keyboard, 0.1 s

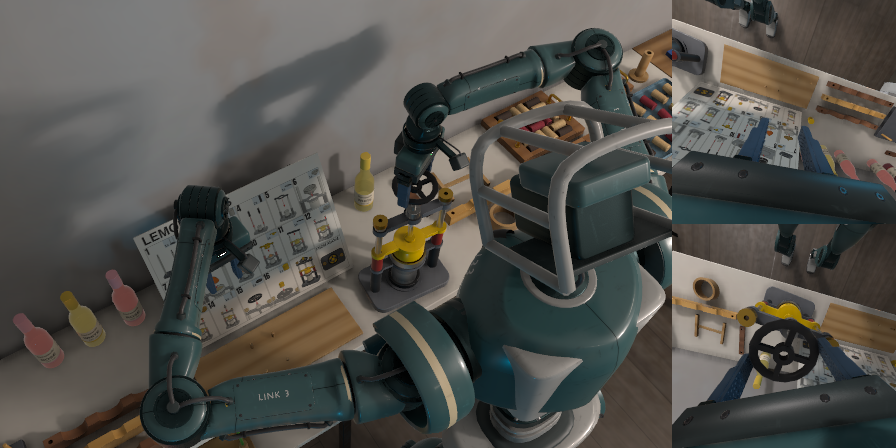R 143 986 803, 0 100 2, -51 1 -86, 90. L -206 990 594, 0 100 0, -81 0 -59, 42. Base. Camera 1321, -1 81 58, 100 1 0

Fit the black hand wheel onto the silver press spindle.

R> d1 f5 s4 x11
